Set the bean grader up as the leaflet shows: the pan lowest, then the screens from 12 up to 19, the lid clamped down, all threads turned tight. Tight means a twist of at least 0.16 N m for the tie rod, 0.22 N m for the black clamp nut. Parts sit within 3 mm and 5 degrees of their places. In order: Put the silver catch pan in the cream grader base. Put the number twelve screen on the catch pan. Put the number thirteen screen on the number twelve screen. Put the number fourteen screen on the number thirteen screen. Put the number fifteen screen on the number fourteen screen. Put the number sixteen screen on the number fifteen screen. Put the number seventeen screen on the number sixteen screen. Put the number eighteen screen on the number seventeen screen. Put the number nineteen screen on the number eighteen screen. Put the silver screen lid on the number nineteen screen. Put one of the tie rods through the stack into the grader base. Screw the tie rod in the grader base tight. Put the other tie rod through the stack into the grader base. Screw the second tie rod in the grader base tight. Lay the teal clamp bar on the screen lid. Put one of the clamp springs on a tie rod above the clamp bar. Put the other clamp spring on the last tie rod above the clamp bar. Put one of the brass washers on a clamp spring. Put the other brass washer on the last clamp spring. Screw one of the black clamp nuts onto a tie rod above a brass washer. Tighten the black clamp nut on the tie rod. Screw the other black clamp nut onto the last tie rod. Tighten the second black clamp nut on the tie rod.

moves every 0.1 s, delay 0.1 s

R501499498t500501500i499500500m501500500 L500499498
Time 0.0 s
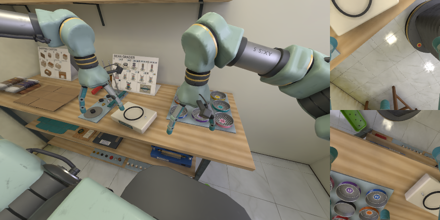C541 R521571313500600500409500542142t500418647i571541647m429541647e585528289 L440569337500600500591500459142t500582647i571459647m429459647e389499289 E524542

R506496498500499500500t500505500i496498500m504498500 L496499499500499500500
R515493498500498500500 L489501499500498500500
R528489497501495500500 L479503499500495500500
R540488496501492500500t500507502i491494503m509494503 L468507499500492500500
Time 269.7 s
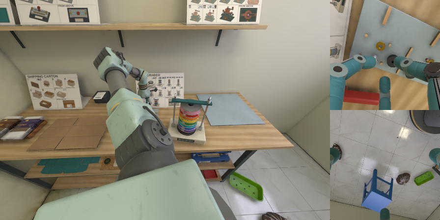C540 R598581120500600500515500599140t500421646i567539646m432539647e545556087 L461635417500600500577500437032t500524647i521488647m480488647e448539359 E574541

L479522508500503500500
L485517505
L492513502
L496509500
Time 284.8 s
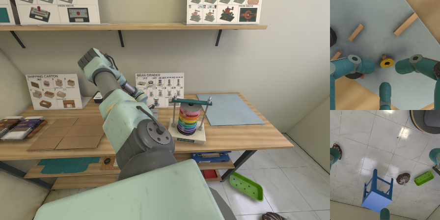C540 R598581120500600500515500599140t500421646i567539646m432539647e546555087 L464651383500600500596500472033t500524632i521488633m478488632e437535352 E574541

L502510498500493500500
L501514498500494500500
L501515499
L500514500501498500500
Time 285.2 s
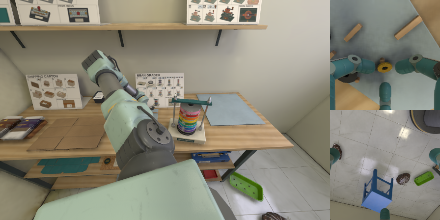C540 R598581120500600500515500599140t500421646i567539646m432539647e546555087 L465656382500600499598500480033t500524632i521488633m478488632e440538354 E574541

L500509500
hold
hold
hold
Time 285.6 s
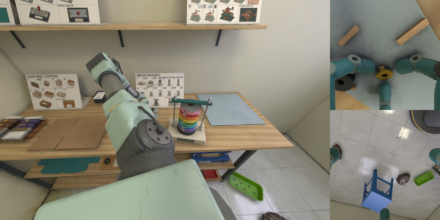C540 R598581120500600500515500599140t500421646i567539646m432539647e546555087 L465658382500600500598500480033t500524632i521488633m478488632e441539355 E574541

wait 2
Li499500500m501500500
Lt500498499i496502498m504502499
Lt500499500i499500500m501500500
Lt500498499i497502498m503501499
Lt500498501i500500501m501500501
Lt500499500i498501500m502501500
Lt500497499i496502498m504503498
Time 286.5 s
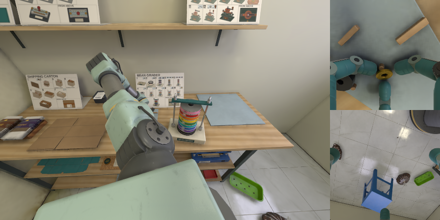C540 R598581120500600500515500599140t500421646i567539646m432539647e546555087 L465658382500600500598500480027t500522632i519490632m481489632e441539355 E574541

Lt500499500i499500500m501501500
L498499499i501499501m499500501
L498499497t500501501
L497499496
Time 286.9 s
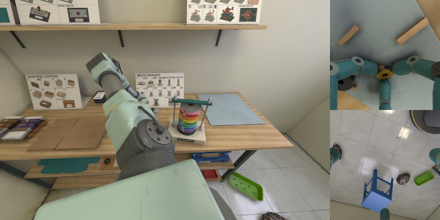C540 R598581120500600500515500599140t500421646i567539646m432539647e546555087 L465658382500600500598500480025t500521632i518490632m482490632e441539355 E574541

L497499495
hold
L498499498
hold
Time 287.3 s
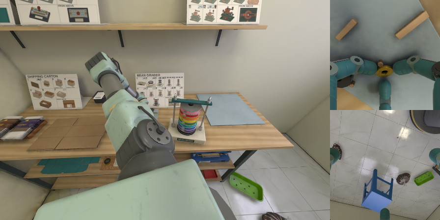C540 R598581120500600500515500599140t500421646i567539646m432539647e546555087 L464658381500600500598500480026t500522633i518489632m482490633e440538355 E574541

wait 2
Lt500494500i496503500m504502500
hold
Li496503500m504502500
Lt500496500i496502500m504502500
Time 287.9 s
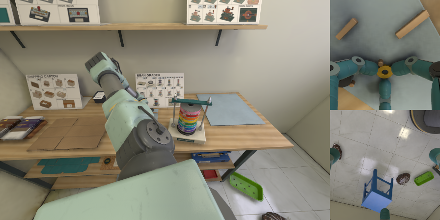C540 R598581120500600500515500599140t500421646i567539646m432539647e546555087 L464658381500600500598500480020t500517633i516491633m484491633e440538355 E574541

Lt500501500i500500499m504502500
L499500499t500500499i498501499m502501499
Lt500497497i495503496m504503496
Lt500497498i495503497m503502497
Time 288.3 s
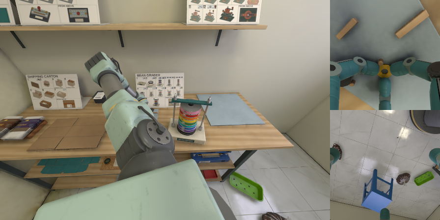C540 R598581120500600500515500599140t500421646i567539646m432539647e546555088 L464658381500600500598500480018t500517633i516491633m486492633e440538355 E574541

Lm502501498
hold
Lm503502498
hold
L499501500i495504497
hold
L499500500
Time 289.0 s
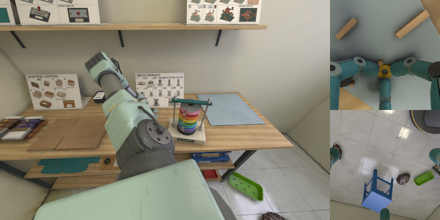C540 R598581120500600500515500599140t500421646i567539646m432539647e545555088 L464658381500600500598500480018t500517632i515491633m486492632e440538355 E574541

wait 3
L499495500t500496498i495505497m504502498
L499489500
L499484500i494505496
L500479499
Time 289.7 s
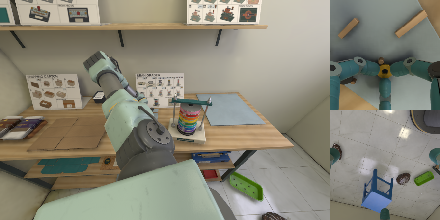C540 R598581120500600500515500599140t500421646i567539646m432539647e545555087 L464656381500600500598500480017t500517633i515491633m486492632e440537354 E574541

L500472499500503500500
L500463499500507500500
L501453499499511500500
L503444500499514500500e488468478
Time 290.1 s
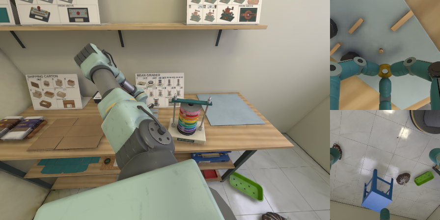C540 R598581120500600500515500599140t500421646i567539646m432539647e546555087 L464646381500600501597500475017t500517633i515492633m486492632e437531351 E574541

L507439500500516500500e489467476
L510437500500518500500
L514438499500519500500
L518440500499520500500
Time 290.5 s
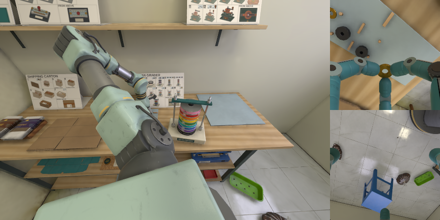C540 R598581120500600500515500599140t500421646i567539646m432539647e546555088 L467624381500600501590501456017t500517633i515492633m486492632e433519343 E574541

L523444500499521499500
L526448500499521499500
L530452500500521500500
L534456500500521500500
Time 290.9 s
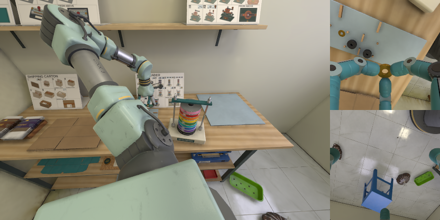C540 R598581120500600500515500599140t500421646i567539646m432539647e546555088 L476604381500600500575500434017t500517633i515492633m486492632e435509337 E574541

L537460500500521500500
L540464499499521499500
L541468499500521499500
L542470498500521499500
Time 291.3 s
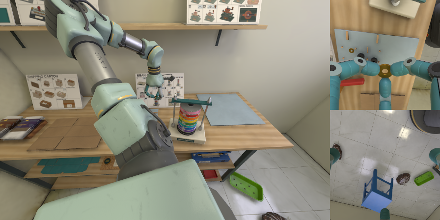C540 R598581120500600500515500599140t500421646i567539646m432539647e545555088 L492588381500600500552500415017t500517633i515492633m486492632e443502338 E574541

L541471497500520500500
L541472496500519500500
L541472495500519500500
L541473494500519499500
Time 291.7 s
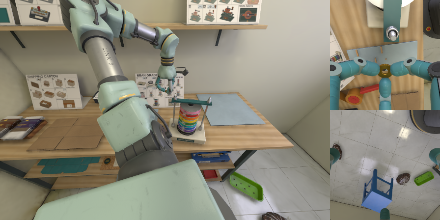C540 R598581120500600500515500599140t500421646i567539646m432539647e545555087 L507578379499600500529501404017t500517633i515492633m486492632e452498342 E574541

L541473493499519499500i495506496
L541475491499518499500
L542477491500518500500
L543480490500517500500
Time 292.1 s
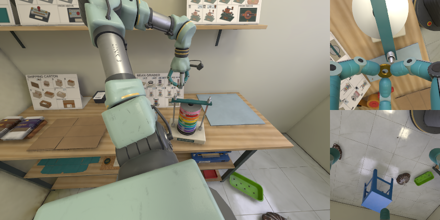C540 R598581120500600500515500599140t500421646i567539646m432539647e545555087 L523569376500600500506500400017t500517633i515492633m486492632e462495344 E574541

L545483489500517500500
L547487488500517499500
L549492488500516499500
L550497488500515499500
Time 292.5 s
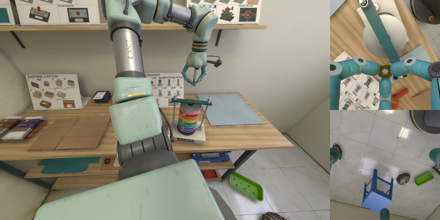C540 R598581120500600500515500599140t500421646i567539646m432539647e545555087 L538564373499600500487500401017t500517633i515492633m486492632e472493346 E574541

L548503489500514499500
L543509490500513499500
L534516492500511499500
L524520494500508499500
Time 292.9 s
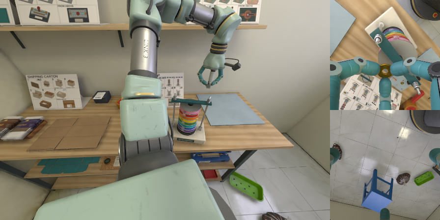C540 R598581120500600500515500599140t500421646i567539646m432539647e545556087 L556567368499600500468500405017t500517633i515492633m486492632e490494348 E574541

L513520497500505499500
L504516498
L499509500
L498504500
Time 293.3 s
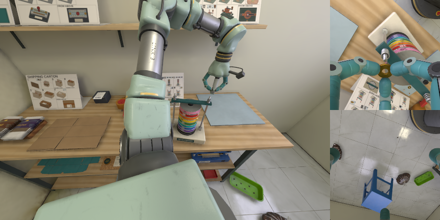C540 R597581120500600500515500599140t500421646i567539646m432539647e545556087 L560573367499600500464500407017t500517633i515492633m486492632e494496350 E574541

hold
hold
Lt500495497m503502499
hold
L498504501
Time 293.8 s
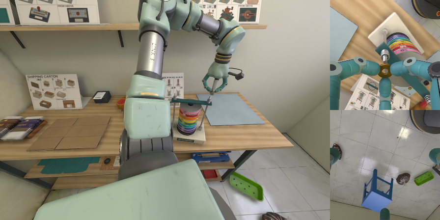C540 R597581120500600500515500599140t500421646i567539646m432539647e545556087 L560574367500600500464500407017t500517633i515493633m486493633e494496351 E574541

L498509502
L497513502
L498514501
L498513500
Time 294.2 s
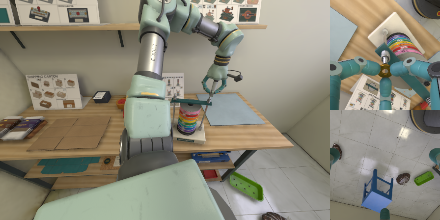C540 R597581120500600500515500599140t500421646i567539646m432539647e545556087 L560577368500600500464500407017t500517633i515493633m486493633e494498352 E574541

L499511500
L499506500
hold
Lt500496497i494504496m504502497
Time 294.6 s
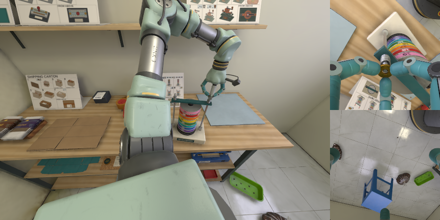C540 R597581120500600500515500599140t500421646i567539646m432539647e545556087 L560581368500600500464500407017t500517633i515493633m486493633e495500353 E574541

hold
hold
L498503500
L498506500
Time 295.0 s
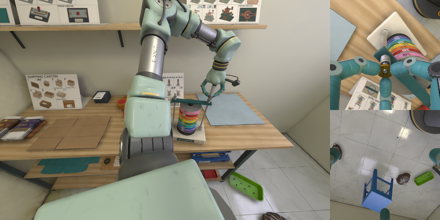C540 R597581120500600500515500599140t500421646i567539646m432539647e545556087 L560581368500600500464500407017t500517633i515493633m486493633e494500353 E574541

L498508500
L499507501
hold
hold
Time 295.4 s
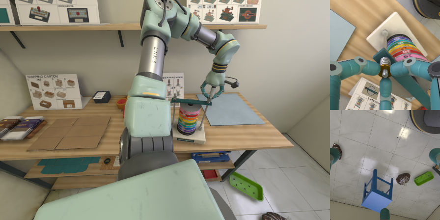C540 R597581120500600500515500599140t500421646i567539646m432539647e545556087 L560584368500600500464500407017t500517632i515493633m486493633e495501354 E574541

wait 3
L498500501
hold
hold
Lt500498499i497502498m502501498
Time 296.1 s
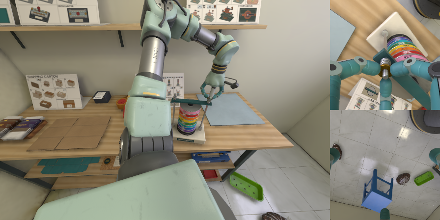C540 R597581120500600500515500599140t500421646i567539646m432539647e545556088 L560584368500600500464500407017t500517632i515493633m486493633e495501354 E574541

L498499501t500499500i499500500m500500501
Lt500502500i501499500m499499500
L499497501t500503500i503498500m497498500
L499488501t500505500i504498500m496498500
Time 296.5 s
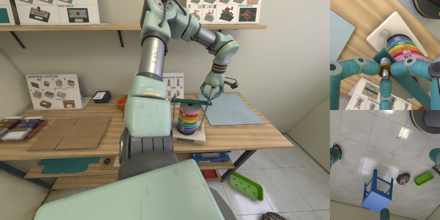C540 R597581120500600500515500599140t500421646i567539646m432539647e545556087 L560584368500600500464500407020t500519633i516492633m485492633e495501354 E574541

L499477500t500506500i505496500m493496500
L496467501500497500500
L491462503500494500500m497497500
L477466512500488500500
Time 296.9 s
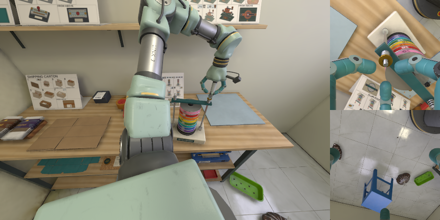C540 R597581120500600500515500599140t500421646i567539646m432539647e545556087 L559574369500600500467500406032t500524633i521489633m479489633e493497351 E574541

L463474520500482500500
L451488527500476500500i500499500
L447500529500473500500
L447513529500472500500
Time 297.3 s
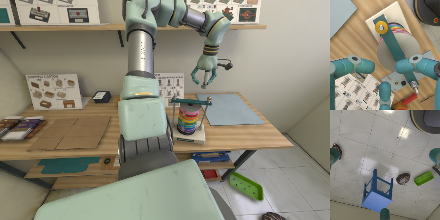C540 R597581120500600500515500599140t500421646i567539646m432539647e545556088 L544568377500600500493500400033t500525633i521488633m479488633e480496350 E574541

L450521527500471501500
L454528524500469501500
L456532522500468501500
L458535521500467500500
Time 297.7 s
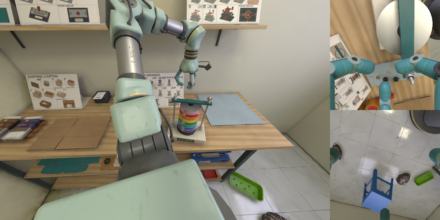C540 R598581120500600500515500599140t500421646i567539646m432539647e545556087 L529576385500600500527500404033t500525633i521488633m479488633e471500351 E574541

L458537521500466500500
L459539520500465500500
L459540520501465501500
L460541519501464501500
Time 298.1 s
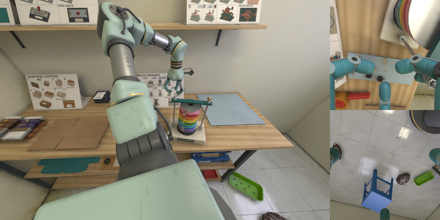C540 R598581120500600500515500599140t500421646i567539646m432539647e545556087 L514590393501600499565499424033t500525633i521488633m479488633e462507353 E574541

L459542519501463501500
L459543519500462500500
L457544519500462500500
L456545520500462500500
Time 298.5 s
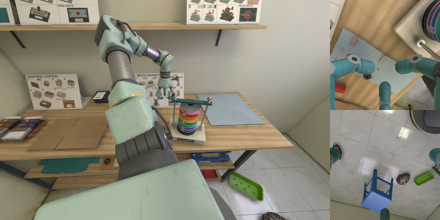C540 R598581120500600500515500599140t500421646i567539646m432539647e545555087 L500606401500600500592500462033t500525633i521488633m479488633e457513355 E574541

L455546520500462500500
L455547520501463501500
L456546520501465501500
L457546520501468501500
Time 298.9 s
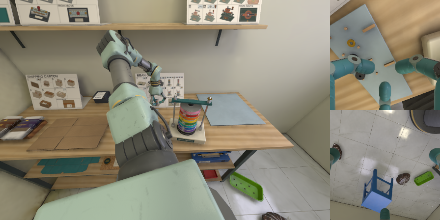C540 R598580120500600500515500599140t500421646i567539646m432539647e545555087 L484624408500600499600500508033t500525633i521488633m479488633e455523358 E574541

L458544519501470500500
L462541517501474500500
L466537515501479500500
L474530511501485500500
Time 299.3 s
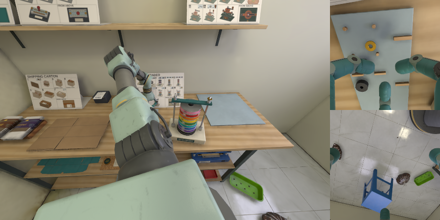C540 R598580120500600500515500599140t500421646i567539646m432539647e545555087 L469640415500600500590500544033t500525633i521488633m479488633e456535362 E574541

L481524508500489501500
L489518504
L494514501500497500500
L498508500501499500500
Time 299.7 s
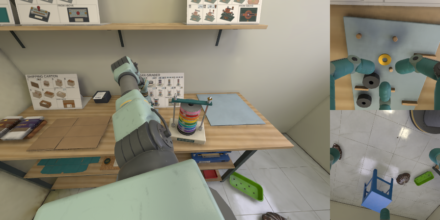C540 R598580120500600500515500599140t500421646i567539646m432539647e545555087 L463650418500600499583500555033t500525633i521488633m479488633e458546365 E574541

hold
hold
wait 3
L499499498
L500498498
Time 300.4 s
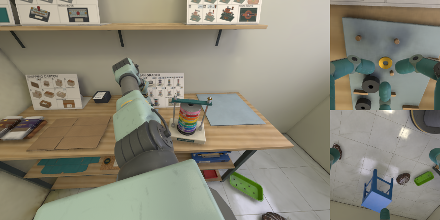C540 R598580120500600500515500599140t500421646i567539646m432539647e545555087 L463651418500600500583500556033t500525633i521488633m479488633e459546365 E574541

hold
L500498499
hold
L499499499
hold
L499503499t500498500i498501499m503501499
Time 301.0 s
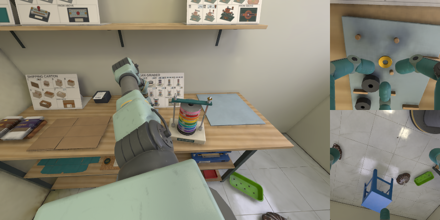C540 R598580120500600500515500599140t500421646i567539646m432539647e545555087 L463651418500600500583500556033t500525633i521488633m479488633e458546365 E574541

L499512499t500496498i495503497m505503497
L499518498t500499499i498501499m502501499
L499519498t500497499i496502499m504502498
L499513499t500501501i502499501m498499501
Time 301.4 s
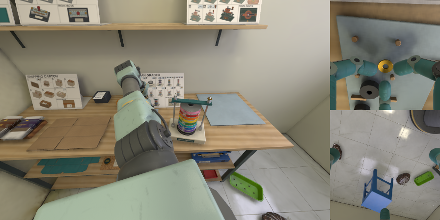C540 R598580120500600500515500599140t500421646i567539646m432539647e545555087 L463655418500600500583500556026t500522631i518489631m482490631e460549366 E574541

Li502499501
Lt500501501
Li501500501
hold
hold
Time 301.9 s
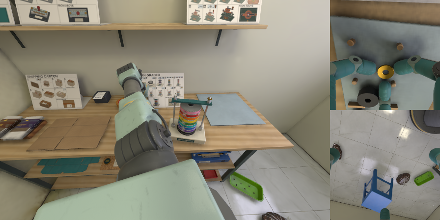C540 R598580120500600500515500599140t500421646i567539646m432539647e545555087 L463658418500600500583500556029t500522633i520489632m481489632e461551366 E574541

L500499500t500495500i496502500m504502500
hold
Lt500495500i496502500
L499499499t500496500i496502500m504502500
Lt500497500i496502500m504502500
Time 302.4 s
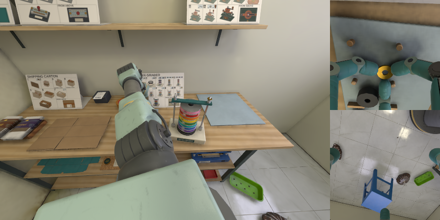C540 R598580120500600500515500599140t500421646i567539646m432539647e545555087 L463658418500600500583500556021t500518633i516491632m484490632e461551366 E574541

Lt500497500i496502500m504502500
Lt500500499i498501499m502501499
Lt500498497i496503496m504503496
hold
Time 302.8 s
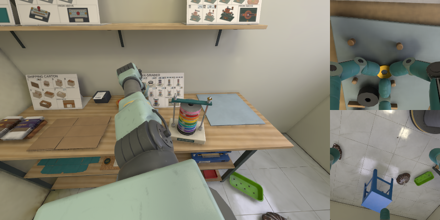C540 R598581120500600500515500599140t500421646i567539646m432539647e545555087 L463658418500600500583500556017t500516633i515492633m485491633e461551366 E574541

Lt500498498i497501498m502501498
Lt500498499
hold
hold
L499494499
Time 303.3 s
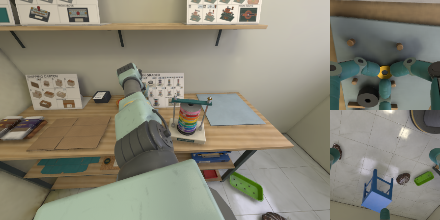C540 R598580120500600500515500599140t500421646i567539646m432539647e545555087 L463658418500600500583500556018t500517632i515492632m485492632e461551366 E574541

L499489499i497502498
L499481500m503502498
L501476499
L504469496500502500500
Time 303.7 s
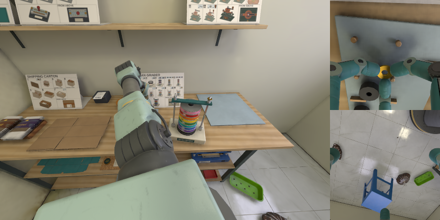C540 R598580120500600500515500599140t500421646i567539646m432539647e545555087 L463653418500600500583500556018t500517632i515492632m485492632e459547365 E574541

L509464492500503500500
L514455488500505500500
L518446485500507500500
L522438482500509499500
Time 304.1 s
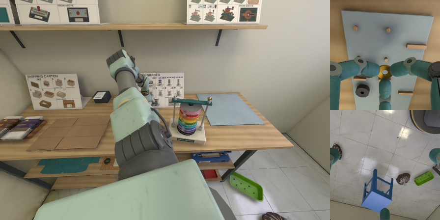C540 R598580120500600500515500599140t500421646i567539646m432539647e545555087 L467641415500600500586500552018t500517632i515492632m485492632e456538363 E574541

L525434480499510499500t500497498
L527432479499511500500i496503498m504502498
L527432480499512500500t500496498i495503497m504503497
L528432480500513500500
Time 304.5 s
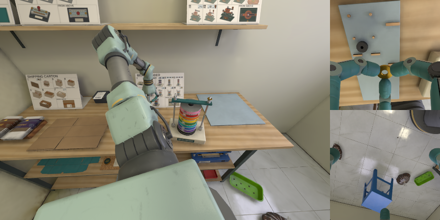C540 R598581120500600500515500599140t500421646i567539646m432539647e545555087 L477614407499600500592500538018t500517632i515492632m485492632e454515354 E574541

L528433481499513499500
L529433481499513499500
L530434481499513499500
L532435479500513500500
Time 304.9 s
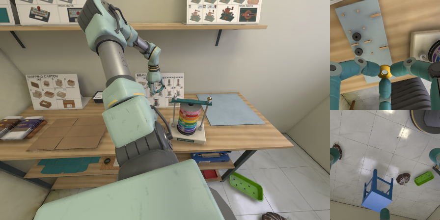C540 R598581120500600500515500599140t500421646i567539646m432539647e545555087 L487593401500600500597500525018t500517632i515492632m485492632e455504348 E574541

L535438476500512500500
L539446470499511500500e509475481
L543456464499511499500e500488488
L542473459499510499500e491503498
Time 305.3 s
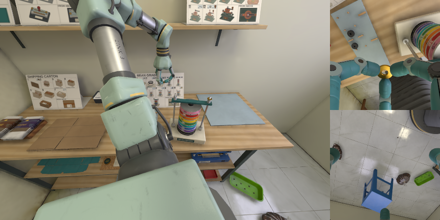C540 R598581120500600500515500599140t500421646i567539646m432539647e545555088 L502570390500600500600500508018t500517632i515492632m485492632e459491339 E574541

L538488458500508499500e490509503
L529505464500506500500e496509507
L520514473499504500500t500497498i496503497m503502498
L511517485t500498499i497502498m502502499
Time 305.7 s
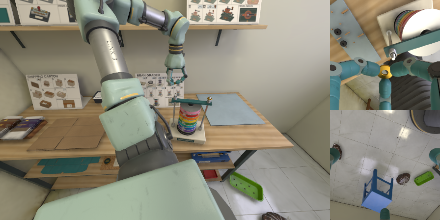C540 R598581120500600500515500599140t500421646i567539646m432539647e545555088 L514569377499600501600501499018t500517632i515492632m485492632e457493340 E574541

L504515494499501499500
L500509499
hold
L498500500
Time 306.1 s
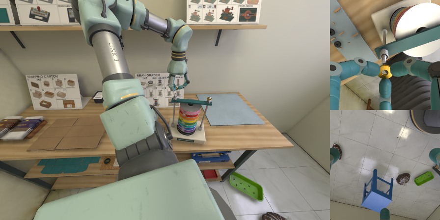C540 R598581120500600500515500599140t500421646i567539646m432539647e545555087 L515573375500600500600500498018t500517633i515492632m485492632e456495341 E574541

hold
hold
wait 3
L498499501
hold
